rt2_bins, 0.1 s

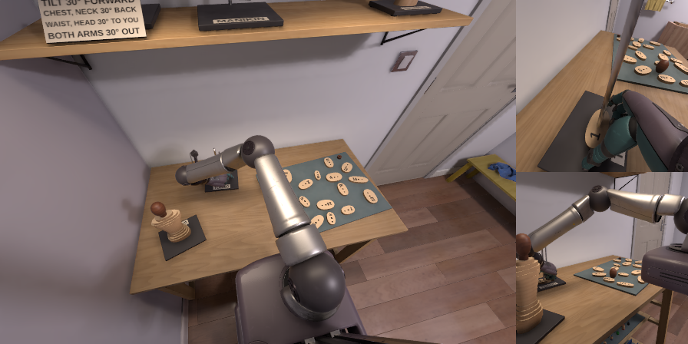R 616 199 26, 44 -4 -90, -9 -100 0, 70, tips 15 -11 123, 15 104 124, 6 44 73, -10 41 64, -21 39 58. Base. Camera 17 139 806, 61 -13 -79, -21 -98 0

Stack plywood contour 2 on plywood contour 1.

0 121 127 132 128 128 126 68 128 128 128 128 128 128 128 128 128 128 128 129 128 128 128 128 128 128
